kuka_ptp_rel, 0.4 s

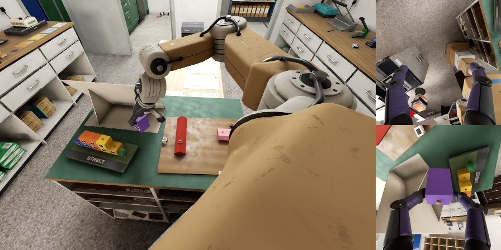R joints 88 53 -98 111 -65 -30 55, 473 -327 196, 49 -2 -87, 4 100 0, 42, tips 0 -29 146, 0 30 146. L joints 150 0 146 45 -44 114 -162, 383 426 629, 0 0 -100, 0 -100 0, 126, tips 0 75 146, 0 -74 147. Torso joints 659. Base. Head -56 49. Camera 60 -66 666, 37 -55 -75, -83 -56 0

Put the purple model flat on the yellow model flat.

R: PTP_REL {A1 -1.10, A2 -13.23, A3 -0.79, A4 -16.70, A5 7.75, A6 6.68, A7 -16.09}
R: GRIP(27.4)
L: PTP_REL {A1 0.03, A2 0.00, A3 -0.07, A4 -0.05, A5 0.09, A6 0.07, A7 0.03}
